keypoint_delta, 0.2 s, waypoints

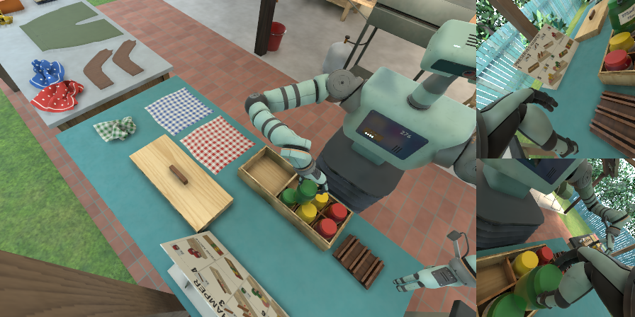R 292 671 344, 1 100 -1, 93 -1 -38, 48, tips 13 8 105, 19 68 105, 3 70 105. L 529 678 64, 0 100 1, 95 0 32, 66, tips 13 0 104, 18 -78 105, 4 -78 105. Base. Camera 1646, 6 83 55, 100 -7 0

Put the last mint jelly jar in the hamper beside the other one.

R506498519512500489489501516t503539488i499473493m501485496 L500500500505500502496500499i500500500m500500500 B500500500
